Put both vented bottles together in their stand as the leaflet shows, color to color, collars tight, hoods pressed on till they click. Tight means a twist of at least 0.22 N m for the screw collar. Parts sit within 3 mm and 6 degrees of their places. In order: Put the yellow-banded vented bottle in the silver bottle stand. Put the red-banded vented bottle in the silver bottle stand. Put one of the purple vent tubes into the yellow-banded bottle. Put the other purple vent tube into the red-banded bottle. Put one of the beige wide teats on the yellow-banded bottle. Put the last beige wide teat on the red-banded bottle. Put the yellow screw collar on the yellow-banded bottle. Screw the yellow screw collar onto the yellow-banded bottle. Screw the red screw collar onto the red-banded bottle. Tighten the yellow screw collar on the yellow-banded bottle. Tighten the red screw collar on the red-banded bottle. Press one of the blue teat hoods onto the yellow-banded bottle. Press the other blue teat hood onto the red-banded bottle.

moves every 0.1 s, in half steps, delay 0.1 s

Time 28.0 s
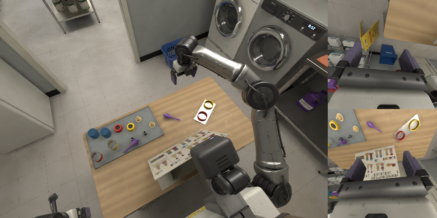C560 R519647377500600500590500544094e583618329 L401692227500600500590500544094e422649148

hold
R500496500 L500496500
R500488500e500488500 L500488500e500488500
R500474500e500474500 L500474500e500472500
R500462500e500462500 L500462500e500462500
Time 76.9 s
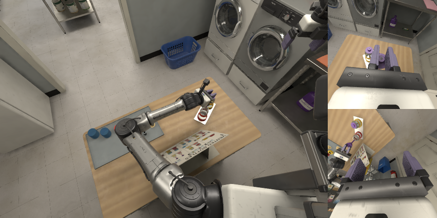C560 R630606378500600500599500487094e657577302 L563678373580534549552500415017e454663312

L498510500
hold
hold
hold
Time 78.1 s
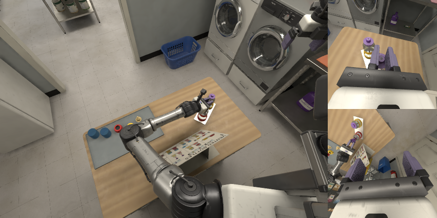C560 R630606378500600500599500487094e657577302 L563701373580534549552500415017e457675308

L500540500
L500530500
L500524500
L500518500
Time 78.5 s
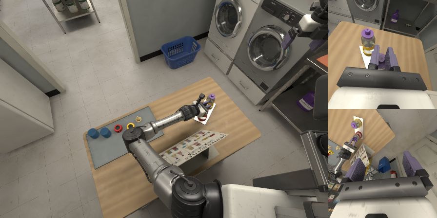C560 R630606378500600500599500487094e657577302 L563709373580534549552500415017e458678307

L500510500
hold
hold
L500502500500500500519
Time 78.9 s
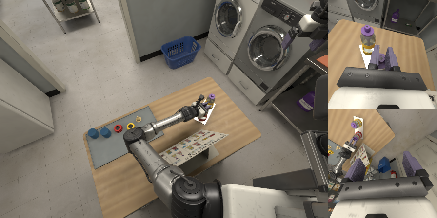C560 R630606378500600500599500487094e657577302 L563711373580534549552500415017e459678307

hold
hold
hold
L500500500
hold
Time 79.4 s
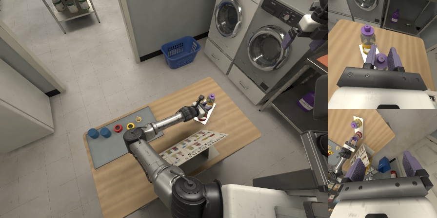C560 R630606378500600500599500487094e657577302 L563711373580534549552500415036e459678307

hold
hold
L500488500
L498468500498500500500
L477462497496500507500
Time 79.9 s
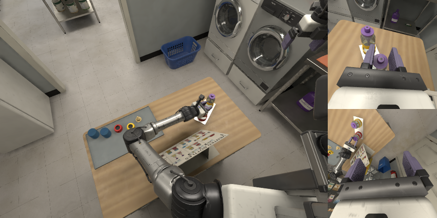C560 R630606378500600500599500487094e657577302 L563708373580535549552500415036e458677308

L440472492490502517500
L410494485484502527500e440386506
L395512484481502531500e445384501
L395524484481504533500e454404490
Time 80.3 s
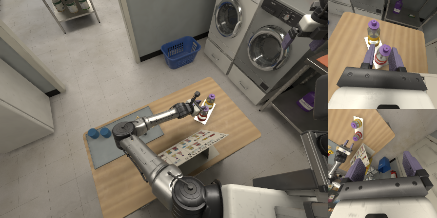C560 R630606378500600500599500487094e657577302 L547706371573552544551500414036e447657308

L399528483479504534500e463428484
L402526485479504534515e468448479
L404526484479504534500e474466478
L406526484481502533500e475474475
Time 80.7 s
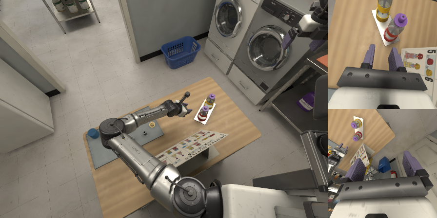C560 R630607378500600500599500487094e657577302 L528710368561571535549500413036e442647306

L406526484481502533500e480480478
L406526484481502533500e483480481
L406522486481504533500
L402522485482504535500
